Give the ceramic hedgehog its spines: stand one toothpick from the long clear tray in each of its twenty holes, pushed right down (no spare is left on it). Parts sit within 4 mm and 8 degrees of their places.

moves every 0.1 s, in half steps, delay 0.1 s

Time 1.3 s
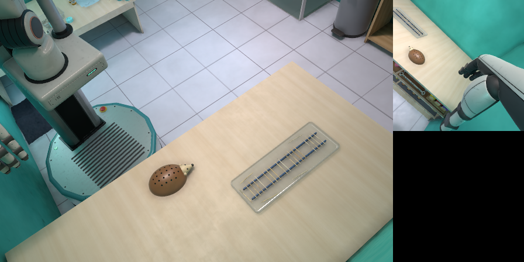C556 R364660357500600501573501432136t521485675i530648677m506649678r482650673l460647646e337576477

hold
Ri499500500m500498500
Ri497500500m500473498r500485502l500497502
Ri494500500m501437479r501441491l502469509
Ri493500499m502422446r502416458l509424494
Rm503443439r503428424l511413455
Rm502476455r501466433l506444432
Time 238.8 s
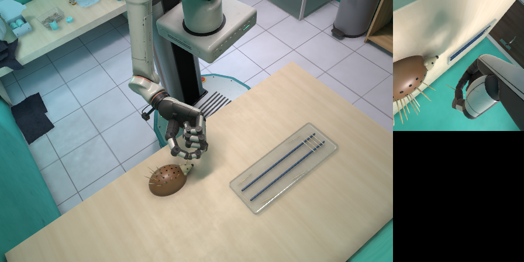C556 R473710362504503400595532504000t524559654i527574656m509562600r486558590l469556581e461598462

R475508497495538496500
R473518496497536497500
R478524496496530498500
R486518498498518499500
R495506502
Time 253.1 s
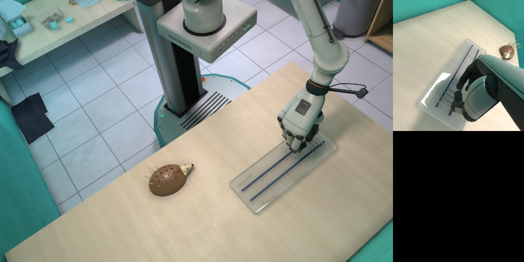C556 R565738386516599498425511434000t524553654i526581657m509561605r486557594l470555584e527599469

R497510501
R499506502
R499504502
R499504502t500502501i500497500
Rt500505500i500495500
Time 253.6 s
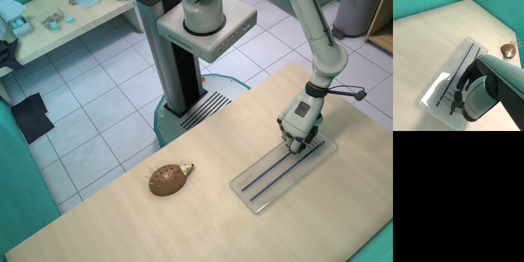C556 R565740386516599498425511434000t524553654i526581657m509561605r486557594l470555584e528600468

R498502499i500495500
Rt500504500i500495500
Rt500501499i500498498
Rt501502498i501496497m500501498r500500498l500500499
Rt501503498i501496497m500501497r500500497l500501498
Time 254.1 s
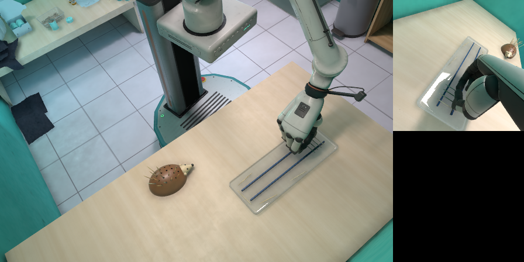C556 R565741386516599498425511434000t524557654i526576657m509561605r486557594l470555584e528601468

R499498502t500502500i500497500m500500496r500500496l500501497
Rt500503500i500497500m500500496r499501496l500501497
R499494502i500498499m500500498r499501498
R500490500i501497499
R501482498t501503499
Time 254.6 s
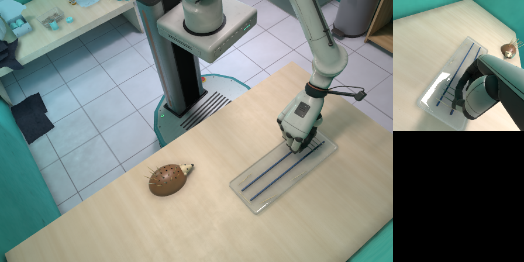C556 R565740386516599498425511434000t524558654i527573656m509562600r486558589l469557580e528600468

R503478495
R507476490t500504498
R508476488
R506484492
R501492498
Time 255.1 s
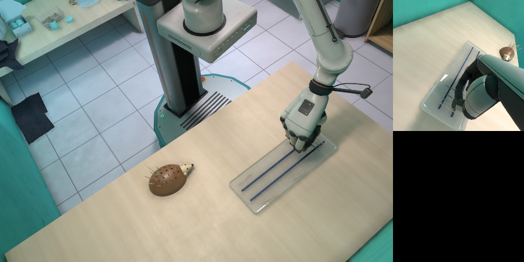C556 R567735384516599498425511434000t525558655i527573656m509562600r486558589l469557580e527599469

Rm500500501
hold
R496496500500502500500
R482484496505512498500
R470472493512522497500
R462470491519528498500
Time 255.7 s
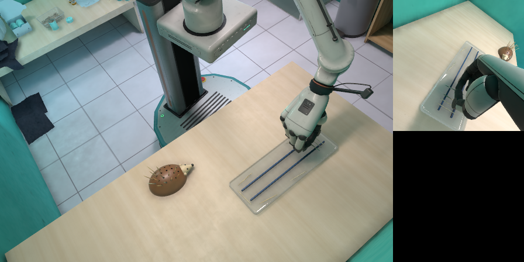C556 R566733383516599499423512438000t525558655i527573656m509562600r486558589l469557580e527599469

R459476492521532497500
R458482490520532496500
R458482490520530496500
R458484492520530494500
R458486492520530494500
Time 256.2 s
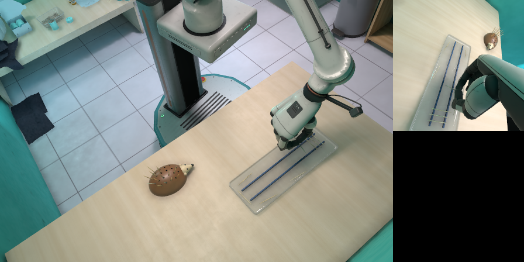C556 R556727381521597511409524465000t525558655i527573656m509562601r486558589l469557580e522600464

R455486493520532494500
R458486492520530494500
R457488493519530491500
R457490493519530491500
R455488493519530491500
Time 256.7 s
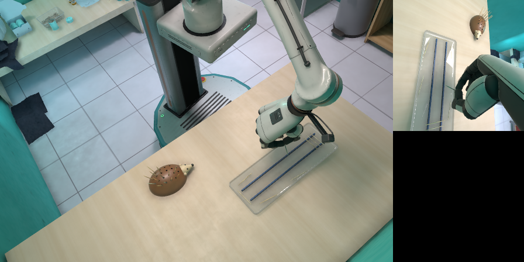C556 R545723380533592520406533499000t525558655i527573656m509562601r486558589l469557580e516604456

R455488493518530489500
R457490493517530488500
R456490495518530489500
R458490496518530489500
R456490495517530488500
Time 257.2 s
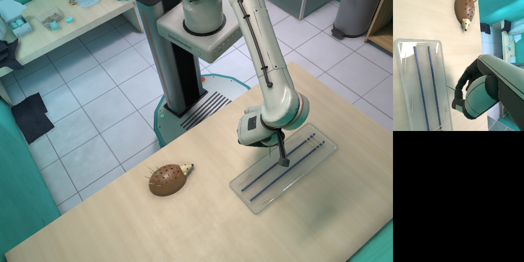C556 R534720378548585524414540532000t525558655i527573656m509562601r486558589l469557580e507608448

R457492498515530487500
R457492498516530485500
R457492498516530485500
R458492496514530484500
R457490498512530483500
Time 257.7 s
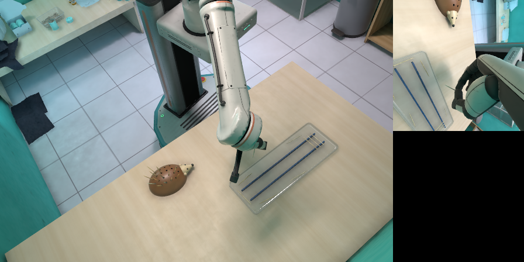C556 R524717376564574519433542561000t525558655i527573656m509562601r486558589l469557580e496612443

R458492501512530483500
R458494501512532483500
R458494501512532483500
R458492501510530483500
R460492501510530483500
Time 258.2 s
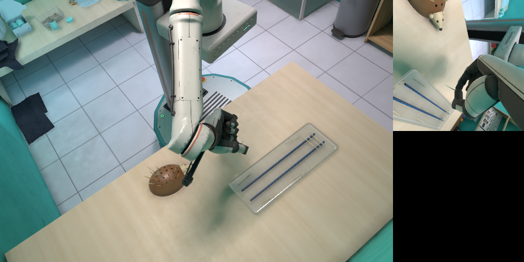C556 R513715374578562505461542582000t525558655i527573656m509562601r486558589l469557580e484614441

R460492501508532482500
R460494501508532482500
R460494501506532483500
R463494503506530483500
R463494503506532483500
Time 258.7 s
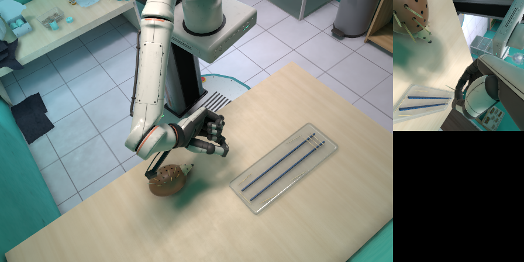C556 R503713373586549485494539592000t525558655i527573656m509562601r486558589l469557580e472614443

R462494502504532482500
R462494502504532482500
R463494503503532484500
R466496502501534483500
R466496502501532483500
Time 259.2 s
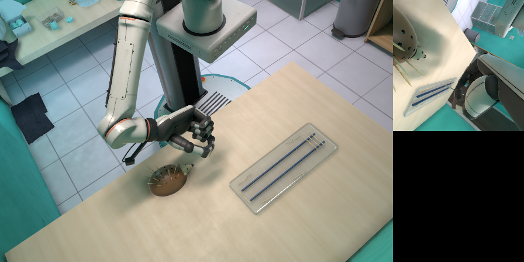C556 R493711371584536460529533590000t525558655i527573656m509562601r486558589l469557580e462612447

R466496502500532485500
R466496502500534485500
R468496503499534484500
R469496501499532484500
R469496501498534486500
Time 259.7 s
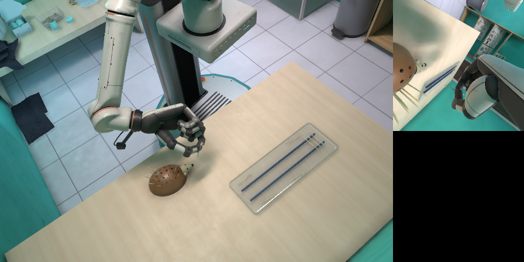C556 R483710370572523435560525576000t525558655i527573656m509562601r486558589l469557580e455610453

R469498501498534486500
R471498502498534486500
R471498500497534488500
R471498500496534489500
R473498501496532489500
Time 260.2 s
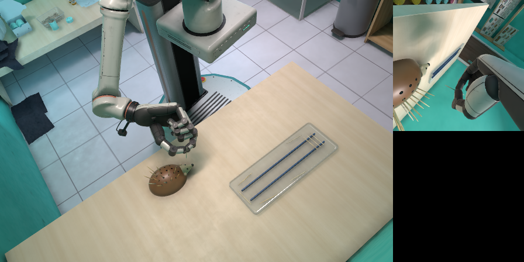C556 R473709368550513415584517552000t525558655i527573656m509562601r486558589l469557580e450607458

R484500501496520494500
R496500500499508497500
hold
R504498502
hold
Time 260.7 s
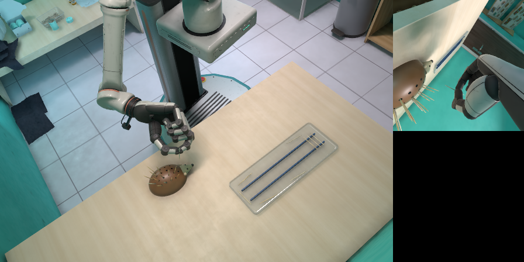C556 R468708367537509407592513538000t525558655i527573656m509562601r486558589l469557580e449606460

hold
R504498502
R505498503
R505498503
hold
hold
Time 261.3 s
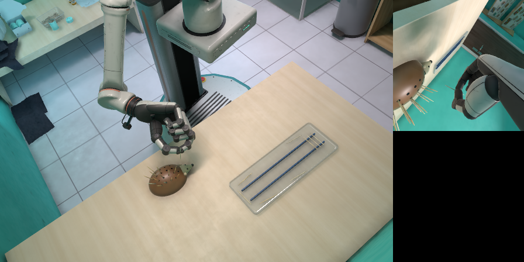C556 R469708367537510407592513538000t525558655i527573656m509562601r486558589l469557580e449606460

R489500499498514495500
R477500498495530491500
R472502498493536490500
R472502498493536490500
R473506496495536491500
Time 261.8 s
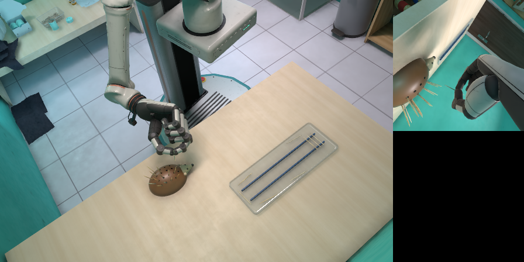C556 R463709366518505402598508518000t525558655i527573656m509562601r486558589l469557580e448605461

R473510496495536491500
R477518494494534493500
R479524493494528493500
R488516497497518497500
R497504501
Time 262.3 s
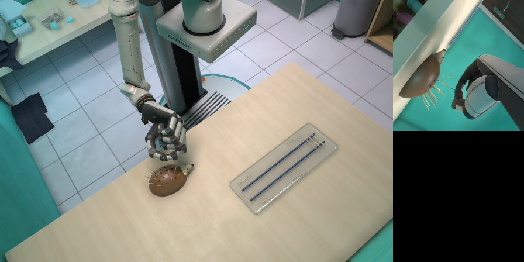C556 R455713364489500401599500489000t525558655i527573656m509562601r486558589l469557580e448608458

R501498503
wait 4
R500500500
hold
hold
R501498503
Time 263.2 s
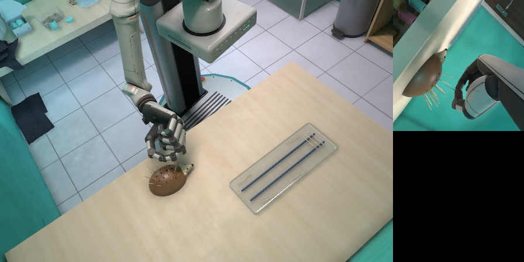C556 R454713364487500401599501487000t524558655i527573656m509562601r486558589l469557580e448609458

hold
R501500503
R502504501
R504506502
R504508502
R503508503
R501508503
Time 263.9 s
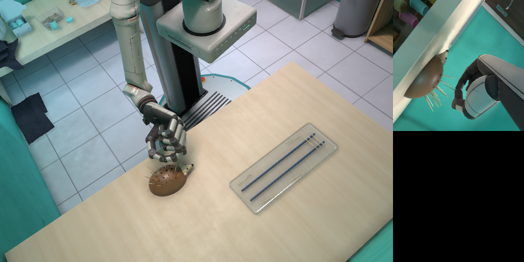C556 R455715364487500401599501487000t524558655i527573656m509562601r486558589l469557580e447610457

R501508503
R502508501
R502506501
R502504501
R502504501
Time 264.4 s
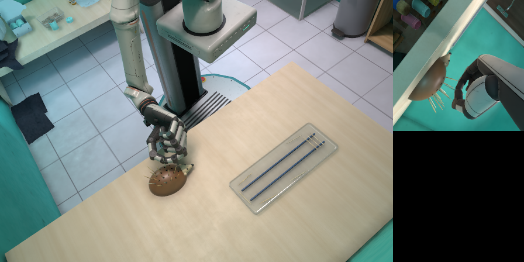C556 R455717364487500401599500487000t524558655i527573656m509562601r486558589l469557580e447612456

R502504501
hold
R502502501
R500504500
R500508500
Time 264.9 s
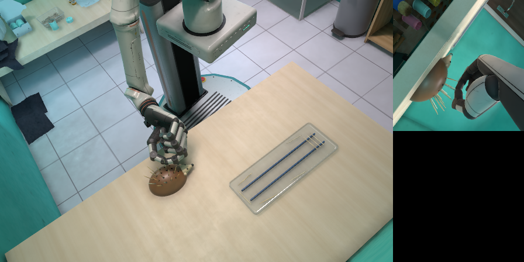C556 R455718364487500401599500487000t524558655i527573656m509562601r486558589l469557580e446613455

R500508500
R502506501
R502506501
R502508501
R502508501
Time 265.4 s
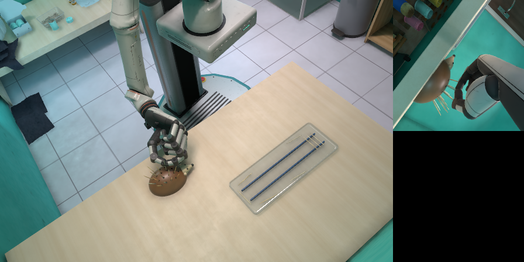C556 R454721364487500401599501487000t524558655i527573656m509562601r486558589l469557580e446615454

R500506500
R500506500
R500508500
hold
R502498501
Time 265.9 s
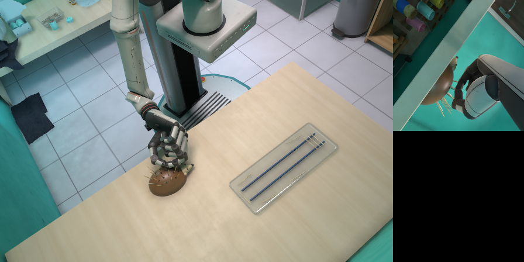C556 R454723363487500401599501487000t524558655i527573656m509562601r486558589l469557580e445617453

R501498503
hold
hold
R502498501
hold
Rr500500501l501500501
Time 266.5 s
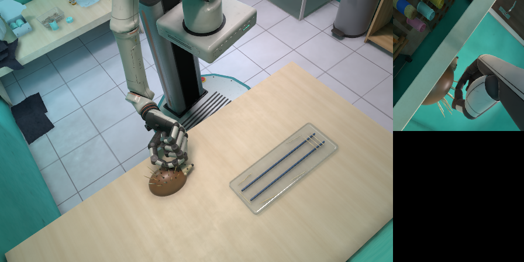C556 R454723363487500401599500487000t524558655i527573656m509562601r486558589l469557580e445617453

Rt500501499i499500500m500500502r500500502l501500502
Rt500499500i499502500m500500503r500500503l500500502
Rt500493500i499508500m500500503r500500503l500500502
Rt500494500m500500503l500499502
Rt500496500r500499502
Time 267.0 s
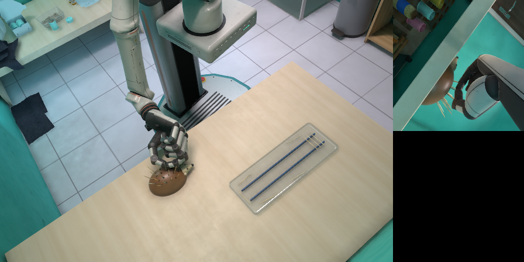C556 R454723363487500401599501487000t524557655i526576656m509562603r486558592l469556583e445617453

Rl501499501
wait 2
R501496503
R503490503
R503480503
R502468505
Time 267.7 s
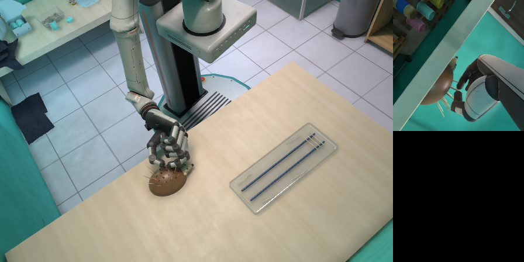C556 R454723364487500401599501487000t524553655i526581656m509562605r486557594l470555584e445617453

R501460507
R503458508
R510464507501490503500
R520472509503478503500
R524480509504468506500
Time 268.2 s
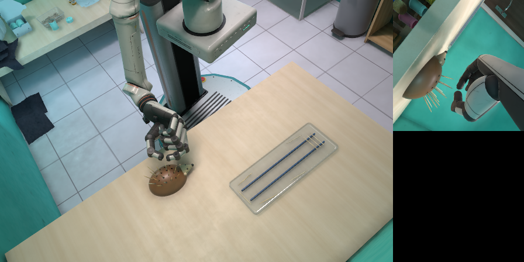C556 R456713365490501401599501490000t524553655i526581656m509562605r486557594l470555584e448608458

R529490509505464509500
R530496507505462509500
R528498506505462509500
R528498506507464510500
R531498505506464511500
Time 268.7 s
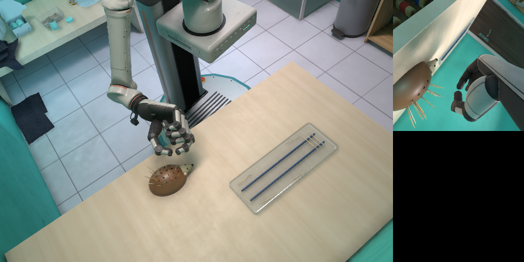C556 R464711367521506402597508522000t524553655i526581656m509562605r486557594l470555584e447607460

R531500503504464511500
R531500503504464511500
R533500504505462513500
R533500504505464513500
R533502504503464512500
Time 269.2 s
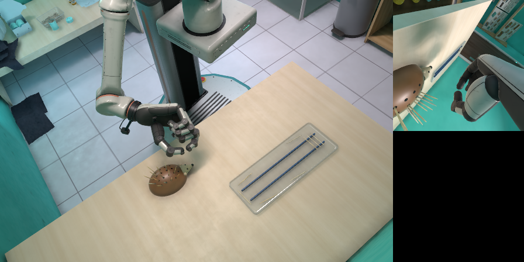C556 R474711369551514415583516553000t524553655i526581656m509562605r486557594l470555584e450608457

R534502502502464514500
R534502502502466514500
R534500502502466514500
R534502502500466515500
R535502501500466515500
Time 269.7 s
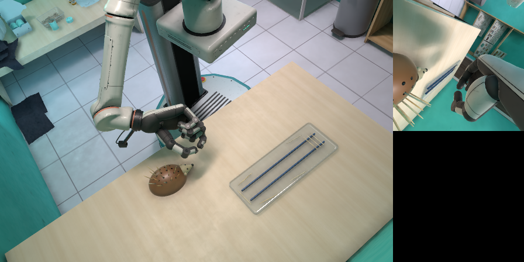C556 R484712371573525437559524577000t524553655i526581656m509562605r486557594l470555584e454611452

R537502501500466515500
R537500501500468515500
R539502502499468517500
R539502502496466518500
R539502502496466518500
